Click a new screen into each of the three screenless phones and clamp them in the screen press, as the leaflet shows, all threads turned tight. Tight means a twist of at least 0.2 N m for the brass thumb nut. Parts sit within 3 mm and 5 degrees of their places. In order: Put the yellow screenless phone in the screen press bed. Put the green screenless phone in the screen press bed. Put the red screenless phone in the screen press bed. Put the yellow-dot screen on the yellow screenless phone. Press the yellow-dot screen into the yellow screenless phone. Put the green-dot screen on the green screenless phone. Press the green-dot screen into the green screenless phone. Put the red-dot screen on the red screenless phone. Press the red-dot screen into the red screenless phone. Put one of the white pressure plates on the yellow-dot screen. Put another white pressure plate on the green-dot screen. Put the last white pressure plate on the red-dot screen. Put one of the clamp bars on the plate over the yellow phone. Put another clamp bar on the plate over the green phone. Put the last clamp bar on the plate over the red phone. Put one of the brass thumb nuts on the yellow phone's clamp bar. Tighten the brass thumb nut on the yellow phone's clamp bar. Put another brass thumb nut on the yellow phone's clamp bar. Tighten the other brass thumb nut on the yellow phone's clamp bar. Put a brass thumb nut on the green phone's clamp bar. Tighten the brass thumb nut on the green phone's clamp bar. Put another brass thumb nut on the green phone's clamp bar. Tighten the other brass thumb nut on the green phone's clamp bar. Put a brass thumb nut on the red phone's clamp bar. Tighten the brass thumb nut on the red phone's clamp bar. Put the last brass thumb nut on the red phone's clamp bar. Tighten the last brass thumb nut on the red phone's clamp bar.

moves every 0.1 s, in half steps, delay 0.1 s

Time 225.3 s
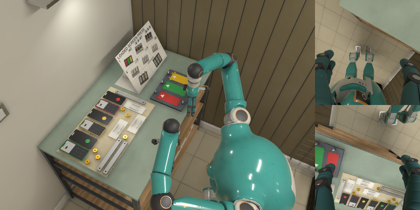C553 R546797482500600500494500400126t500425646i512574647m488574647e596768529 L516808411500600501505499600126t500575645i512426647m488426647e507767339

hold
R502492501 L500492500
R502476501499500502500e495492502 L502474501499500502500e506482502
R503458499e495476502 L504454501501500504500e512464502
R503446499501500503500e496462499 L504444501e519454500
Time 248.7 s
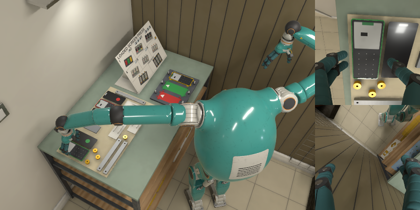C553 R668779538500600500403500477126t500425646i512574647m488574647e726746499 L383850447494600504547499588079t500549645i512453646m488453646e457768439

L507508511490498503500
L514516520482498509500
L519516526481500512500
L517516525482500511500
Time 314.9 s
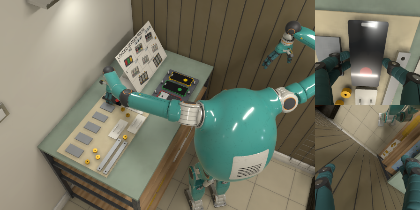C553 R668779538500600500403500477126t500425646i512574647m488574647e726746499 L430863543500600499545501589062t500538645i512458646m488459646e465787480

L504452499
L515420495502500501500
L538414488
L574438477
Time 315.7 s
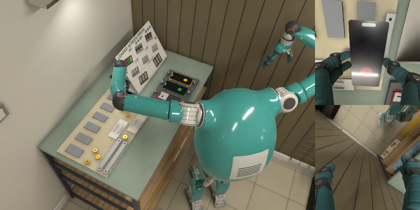C553 R667779538500600500403500477126t500425646i512574647m488574647e726746499 L455845536500600500546500589061t500538645i512460646m488460646e458772462

L623496469
L622496479
L623496492498502499500
L618494520
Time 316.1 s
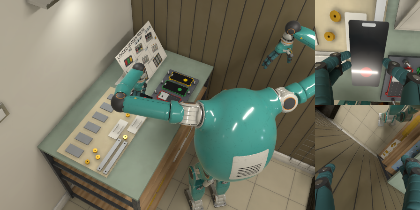C553 R667779538500600500403500477126t500425646i512574647m488574647e726746499 L482844531500600500546500589061t500538645i512460646m488460646e458772462

L608496548e522534584
L595504569501500498500e532536596
L581510577
L566516572
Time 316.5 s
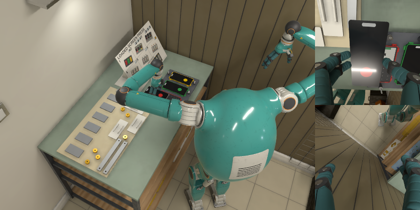C553 R667779538500600500403500477126t500425646i512574647m488574647e726746499 L504844542500600500546500589061t500538645i512460646m488460646e465780482

L553518561
L541522546
L529520531
L516510516
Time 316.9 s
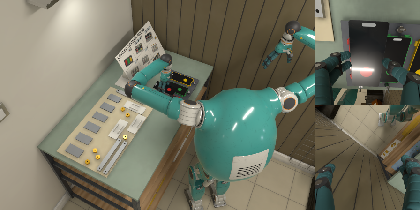C553 R668779538500600500403500477126t500425646i512574647m488574647e726746499 L515848554500600500546500589061t500538645i512460646m488460646e473785494

L504502506
hold
hold
L508508477
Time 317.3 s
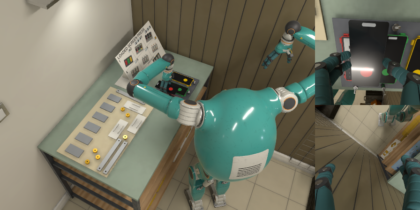C553 R667779538500600500403500477126t500425646i512574647m488574647e726746499 L516849556500600500546500589061t500538645i512460646m488460646e473786495

L513514456
L515516446498500499500
L515516452
L510524472
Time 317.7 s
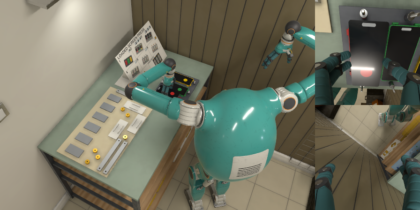C553 R667779538500600500403500477126t500425646i512574647m488574647e726746499 L520852546501600500546500589061t500538645i512460646m488460646e470787490

L503530491498500499500
L501526498
L498520499
L500516500
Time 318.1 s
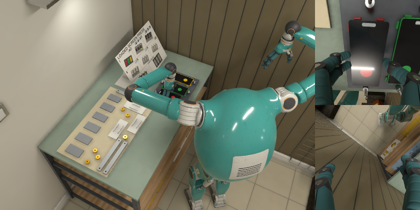C553 R667779538500600500403500477126t500425646i512574647m488574647e726746499 L520858544501600499546501589061t500538645i512460646m488460646e470790490

L500510500
L500504500
hold
hold
Lt500496500i500503500m500503500
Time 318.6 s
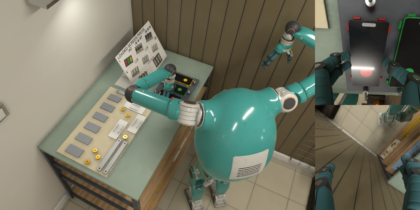C553 R667779538500600500403500477126t500425646i512574647m488574647e726746499 L520859544501600499546501589062t500539645i512460646m488460647e471790490

Lt500499500i500501500m500501500
Lt500501500i500499500m500499500
Lt500502500i500498500m500498500
Lt500502500i500498500m500498500
Li500498500m500498500
Lt500502500i500500501m500500499
Li500501500m500501500
Li500501500m500501500
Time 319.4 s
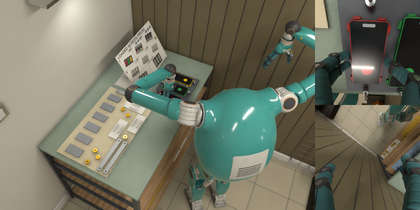C553 R667779538500600500403500477126t500425646i512574647m488574647e726746499 L520859544501600499546501589067t500542645i512458647m488458646e471790490

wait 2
L500490500t500491500i500508500m500508500
L500480500t500488500i500512500m500512500
L500484500502500501500t500489500i500512500m500512500
Lt500496500i500503500m500504500
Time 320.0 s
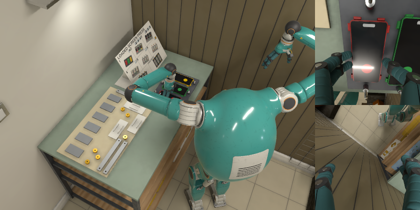C553 R667779538500600500403500477126t500425646i512574647m488574647e726746499 L520856544501600499546500589050t500533645i512466647m488466646e470789489

Lt500498500i500502500m500502500
Lt500496499i500503499m500503499
L500502500t500490498i500508499m500508499
L501502498t500498500i500502500m500502500
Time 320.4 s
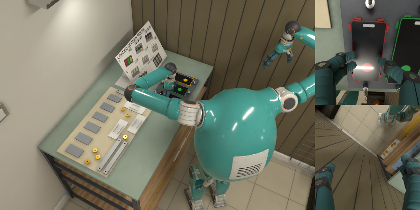C553 R667779538500600500403500477126t500425646i512574647m488574647e726746499 L520856544501600500546500589038t500527645i512472646m488472646e470789489

L501508498t500503501m500499501
L500512500
L502516501
L502518501
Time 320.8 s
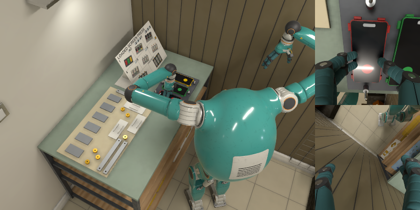C553 R667779538500600500403500477126t500425646i512574647m488574647e726746499 L520858544500600500546500589041t500529645i512472646m488472646e470790489

L500520500
L500524500i500499501
hold
L501522498
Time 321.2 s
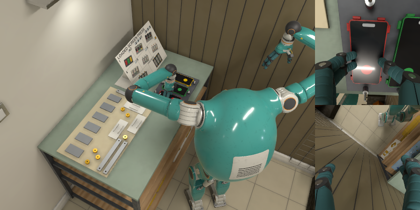C553 R668779538500600500403500477126t500425646i512574647m488574647e726746499 L520859544500600499546501589041t500529645i512471646m488471646e471790490

hold
hold
L501504498
L499486497i500500502
L501468498503500499500m500500501
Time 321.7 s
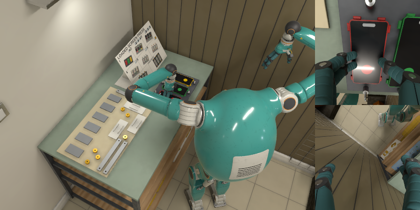C553 R667779539500600500403500477126t500425646i512574647m488574647e726746499 L520858544500600499546501589042t500530645i512471647m488471647e470790490

L500456500
L500472500i500500499
L500492500
Li500500499
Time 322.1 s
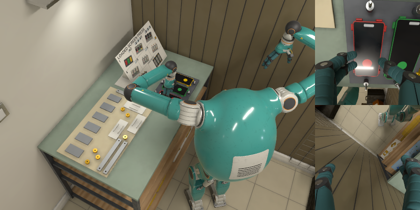C553 R668779538500600500403500477126t500425646i512574647m488574647e726746499 L520852544500600500546500589042t500530645i512471647m488471647e470787489

hold
hold
Lt500506502i500494502m500493501
Lt500520505i500480504m500482503
Lt500534503i500464502m500466502
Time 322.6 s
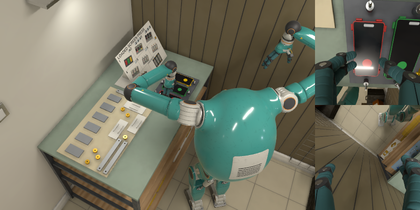C553 R668779538500600500403500477126t500425646i512574647m488574647e726746499 L520852544500600500546500589056t500537648i512464649m488465649e470787489

Lt500537498i500464498m500466499
Lt500526495i500477496m500476497
Li500487497m500485497
Lt500505498m500492498
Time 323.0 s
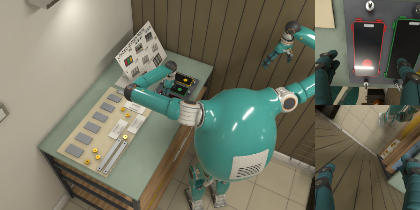C553 R668779538500600500403500477126t500425646i512574647m488574647e726746499 L520852544500600500546500589126t500573646i512430647m488430648e470787489

hold
hold
L497474497t500495500i500504500m500503500
L488450492500504500500t500487500i500512500m500511500
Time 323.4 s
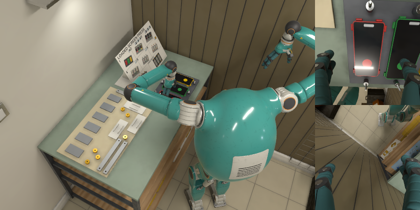C553 R667779538500600500403500477126t500425646i512574647m488574647e726746499 L520850544501600500546500589126t500574646i512427647m488427647e469786489

L461454472500520500500m500511500
L433474449500538500500t500490499i500510499m500510499
L416488437500548500500t500493499i500510499m500510499
L411498433500554500500t500495500i500511500m500511500e463450400
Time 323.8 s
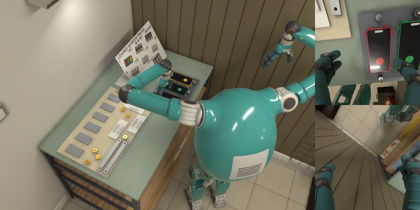C553 R667779538500600500403500477126t500425646i512574647m488574647e726746499 L507843534500600501566499575100t500559645i512442647m488442647e462778475

L410504430500556500500t500495500i500512500m500512500e474444400
L410504430498556499500t500494500i500512497m500512498
L408504430500556500500t500493500i500512494m500512494
L410504430500556500500t500492500i500513487m500513488
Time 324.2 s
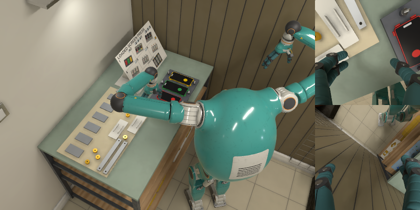C553 R668779538500600500403500477126t500425646i512574647m488574647e726746499 L487844519500600501591499541078t500552645i512458644m488457644e458765453

L409504432499558502500t500491498i500512486m500512486
L407504432499558502500t500491495i500504493m500504493
L409506432500556500500t500491491i500503496m500503495
L409508432500556500500t500489488m500502498
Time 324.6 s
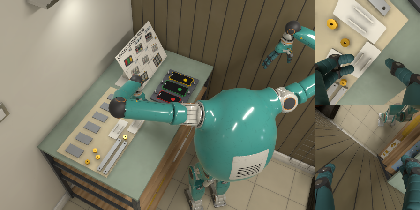C553 R668779538500600500403500477126t500425646i512574647m488574647e726746499 L467844503500600501600500500056t500541641i512468632m488468633e461752437

L413516434500552500500t500490493i500501499m500501499
L418522438500548500500t500495501i500503498m500503498
L428530445500540500500t500502502i500501500m500501500
L441534456499530502500t500500496
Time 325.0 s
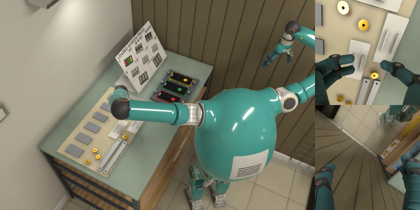C553 R668779538500600500403500477126t500425646i512574647m488574647e726746499 L449849490500600501594501465046t500533636i512471630m488470630e464746431

L455534465499522502500t500498494
L468528476500516500500t500497497i500503499m500503499
L483516488500508500500t500500499i500500499m500500499
L495506496t500499499i500502499m500502499
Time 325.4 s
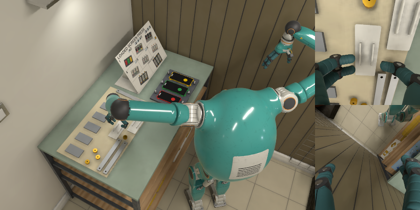C553 R667779538500600500403500477126t500425646i512574647m488574647e726746499 L442855484499600501589501454043t500531631i512472630m488471630e463747432

Lt500500499i500498501m500498501
Lm500499501
L500502500
L501518503499500502500
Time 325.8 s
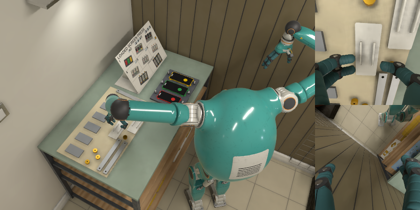C553 R668779538500600500403500477126t500425646i512574647m488574647e726746499 L442855484499600501589501454044t500531630i512470631m488470631e463747432

L501534504499502504500
L501534504
L499526502
L501522498
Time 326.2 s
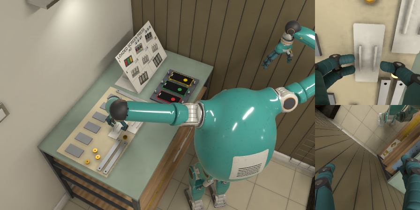C553 R667779538500600500403500477126t500425646i512574647m488574647e726746499 L442862485497600500588502453044t500531630i512470631m488470631e462752434

L501520498
L500516500
L497510501
L500504500
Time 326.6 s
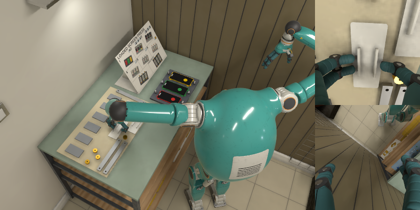C553 R667779538500600500403500477126t500425646i512574647m488574647e726746499 L442865485497600500588502453044t500531630i512470631m488470631e461754435

hold
hold
hold
Lt500494500i500505500m500505500
hold
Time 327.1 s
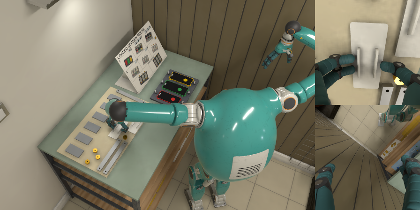C553 R667779538500600500403500477126t500425646i512574647m488574647e726746499 L442865485497600500588502453042t500530630i512471631m488471631e461754435

Li500505500m500505500
Lt500497500i500505500m500505500
Li500506500m500501500
L500502500t500501499i500501499m500501499
L500504500t500500498i500501498m500502498
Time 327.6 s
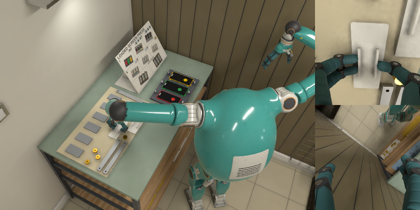C553 R667779538500600500403500477126t500425646i512574647m488574647e726746499 L442865485497600500588502453033t500526630i512476632m488475631e461754435

L500506500m500502499
Lt500497499i500503499m500503499
hold
Lt500498500
L501504498i500502500m500502500
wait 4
L500476500
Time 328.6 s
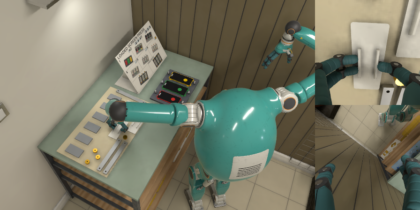C553 R668779538500600500403500477126t500425646i512574647m488574647e726746499 L442866485497600500588503453033t500526629i512476630m488476630e461754435

L502448501500498500500
L512420515502494501500
L529414531500490500500
L549440559498478499500
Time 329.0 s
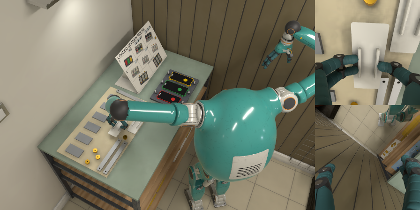C553 R667779538500600500403500477126t500425646i512574647m488574647e726746499 L444853487497600501590503456033t500526629i512476630m488476631e464746432

L570474584498464499500
L580492593499458502500
L582494594499458502500
L583492595500458500500
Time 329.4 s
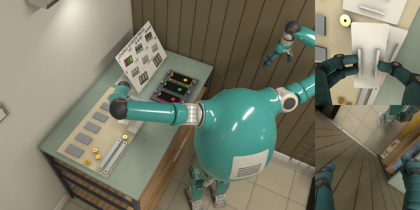C553 R667779538500600500403500477126t500425646i512574647m488574647e726746499 L459847505497600499598503481033t500526629i512476630m488477631e459757440

L583494595502456501500
L581494596501456503500e496568592
L581494596500458500500e506560604
L582492594500458500500
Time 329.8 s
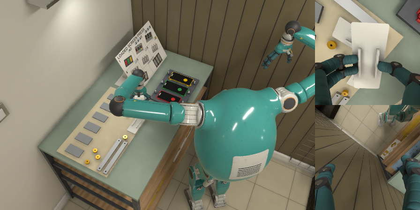C553 R667779538500600500403500477126t500425646i512574647m488574647e726746499 L477846526497600499599503513033t500526629i512476630m488477631e458772460

L584494593500456500500
L583490597502456501500
L583494595502458501500
L582494594502458501500
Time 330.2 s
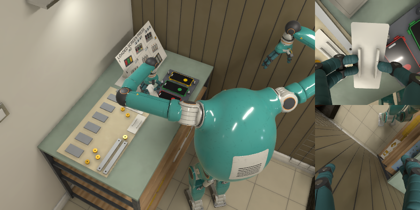C553 R667779538500600500403500477126t500425646i512574647m488574647e726746499 L495844547498600498590503544033t500526629i512476630m488477631e466782484

L582496594502458501500
L585496595502458501500
L584496593500458500500
L581502590502460501500
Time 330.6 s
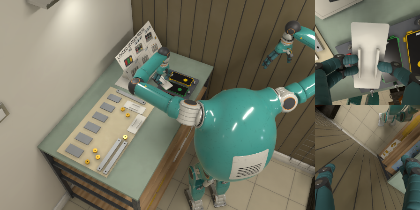C553 R667779538500600500403500477126t500425646i512574647m488574647e726746499 L514843568498600498572503570033t500526629i512476630m488477631e482786506

L576512586502464501500
L565520574502472501500
L554524559502480501500
L537526545502484501500
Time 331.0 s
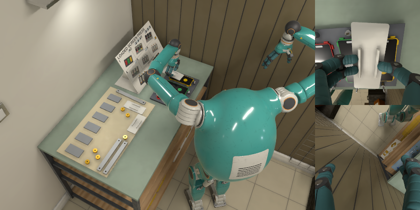C553 R668779538500600500403500477126t500425646i512574647m488574647e726746499 L529846585499600497552503585033t500526629i512476630m488477631e502787519

L527522533502488501500
L514514515
L504504506
hold
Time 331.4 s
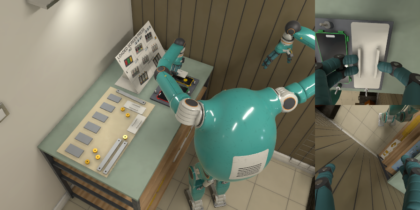C553 R668779538500600500403500477126t500425646i512574647m488574647e726746499 L534850591498600497546503589033t500526629i512476630m488477631e509788522

hold
L514508490501500498500
L529516483503500497500
L534518480503500497500
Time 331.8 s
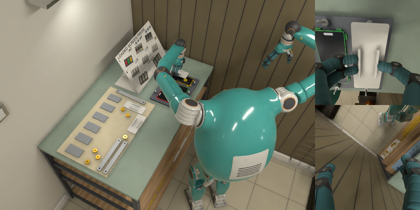C553 R668779538500600500403500477126t500425646i512574647m488574647e726746499 L537852589500600499546501589033t500526629i512476630m488477631e507790522

L530518481501500496500
L519526488
L508532496
L503528499
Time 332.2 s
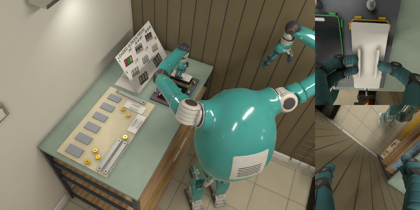C553 R667779538500600500403500477126t500425646i512574647m488574647e726746499 L541858587501600499546500589033t500526629i512476630m488477631e507793521

L500522500
L500516500
L500510500
L500504500t500497500m500503499
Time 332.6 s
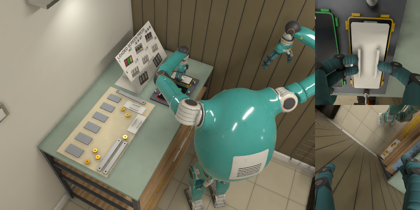C553 R667779538500600500403500477126t500425646i512574647m488574647e726746499 L541861587501600499546500589033t500526629i512476630m488477631e508795520

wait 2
L500502500t500499500i500501500m500501500
Lt500500499i500501500m500499500
Lt500502500i500498500m500498500
Lt500503500i500497500m500497500
L500502500t500504500i500495500m500496500
Lt500505501i500494500m500494500
Lt500505501i500494501
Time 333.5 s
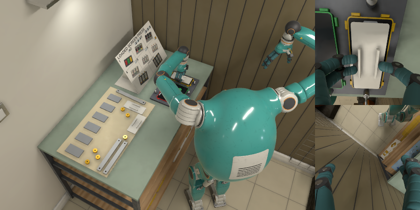C553 R668779538500600500403500477126t500425646i512574647m488574647e726746499 L541861587501600499546500589039t500529629i512474630m488473630e508795520

Lm500495500
Lt500503500i500496501
Lt500501500i500498500m500499500
Lt500499501i500502500m500503500
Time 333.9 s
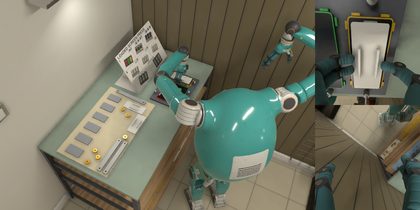C553 R668779538500600500403500477126t500425646i512574647m488574647e726746499 L541861587501600499547500589047t500533629i512470630m488468630e508795520

Lt500495500i500505499m500506499
Lt500491498i500508498m500508498
Lt500492497i500506498
Lt500503500i500496501m500497501
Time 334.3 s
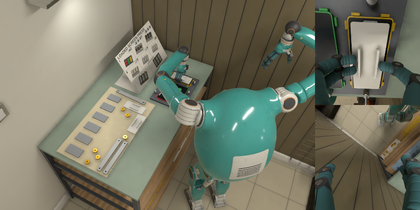C553 R667779538500600500403500477126t500425646i512574647m488574647e726746500 L541862586501600499547500589034t500526628i512475629m488475629e508795520

L500498500t500506502i500494502m500494502
L500482500t500507502i500494502
L500458500t500503501i500496502
L491432495500496500500t500501500i500499500m500499500
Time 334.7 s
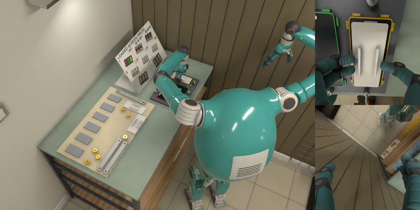C553 R667779538500600500403500477126t500425646i512574647m488574647e726746499 L541857586501600499547500589046t500532630i512469631m488470631e507793521

L474414483500490500500t500499500
L447420464500480500500
L416450443498466499500
L397474432498456499500
